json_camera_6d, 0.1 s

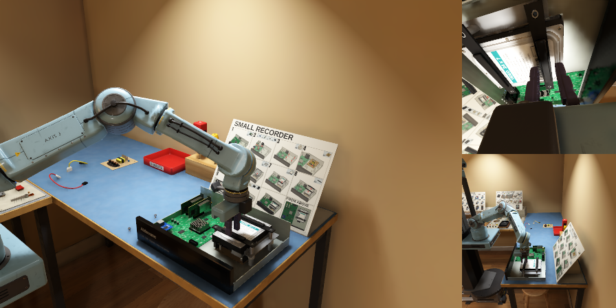R 12 199 1022, -1 93 37, -64 28 -72, 24. Base. Camera 656, 2 -93 -37
{"arm": {"position": [0.012, 0.199, 1.022], "rotation": [0.772, 0.242, -0.587, -0.635, 0.276, -0.721], "gripper": 0.024}, "base": [0.000, 0.000, 0.000]}

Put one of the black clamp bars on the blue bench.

{"arm": {"position": [0.011, 0.207, 1.023], "rotation": [0.772, 0.241, -0.588, -0.636, 0.277, -0.721], "gripper": 0.024}, "base": [0.000, 0.000, 0.000]}
